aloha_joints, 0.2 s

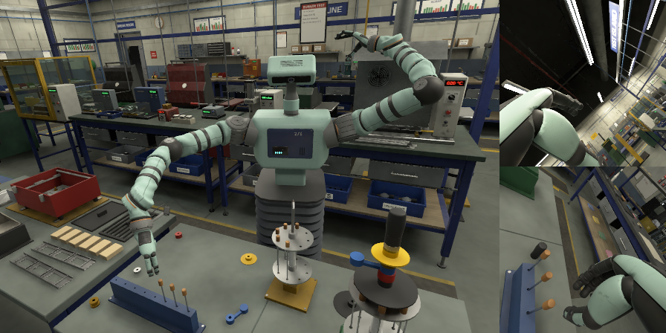R joints 72 62 -77 58 126 -50 -16, 629 -364 227, 0 0 -100, 87 50 -1, 22, tips 13 22 105, 20 57 106, 5 57 105. L joints 117 71 27 119 152 -54 76, -152 207 792, -39 -78 -50, 25 43 -87, 81, tips 13 10 103, 18 -89 104, 3 -90 105. Torso joints 314. Base. Camera 1212 62 812, -90 -19 -39, -19 98 -4
[2.049, 1.235, 0.463, 2.082, 2.651, -0.936, 1.330, 1.00, 0.013, 0.010, 0.103, 0.018, -0.089, 0.104, 0.003, -0.090, 0.105, 1.257, 1.087, -1.340, 1.009, 2.206, -0.881, -0.281, 0.28, 0.013, 0.022, 0.105, 0.020, 0.057, 0.106, 0.005, 0.057, 0.105, 0.314, 0.000, 0.000, 0.000]

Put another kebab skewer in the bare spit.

[2.042, 1.234, 0.469, 2.088, 2.650, -0.935, 1.332, 1.00, 0.013, 0.010, 0.103, 0.018, -0.089, 0.104, 0.003, -0.090, 0.105, 1.233, 1.067, -1.375, 1.017, 2.195, -0.811, -0.300, 0.28, 0.013, 0.022, 0.105, 0.020, 0.056, 0.106, 0.005, 0.057, 0.105, 0.316, 0.000, 0.000, 0.000]
